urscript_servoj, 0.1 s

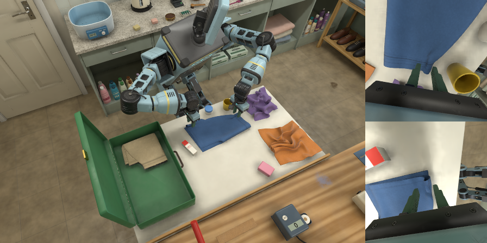R joints 145 62 -115 133 -87 78 -15, 388 -260 43, 0 0 -100, -100 10 0, 36. L joints 142 8 -115 90 -70 68 -21, 506 -2 40, 0 -1 -100, -100 9 0, 28. Torso joints 321. Base. Camera 1049 -794 1240, -47 34 -81, 61 79 -3
servoj([2.5225, 1.0741, -2.0142, 2.3271, -1.5143, 1.3681, -0.2648]) # right
rq_move(172) # right
servoj([2.4737, 0.1343, -2.0120, 1.5647, -1.2160, 1.1933, -0.3693]) # left
rq_move(190) # left
set_torso([0.321])
set_base([0.000, 0.000, 0.0000])

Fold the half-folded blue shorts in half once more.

servoj([2.5530, 1.0856, -1.9867, 2.3434, -1.4698, 1.4026, -0.2622]) # right
servoj([2.5016, 0.1453, -1.9910, 1.5808, -1.1968, 1.2187, -0.3656]) # left
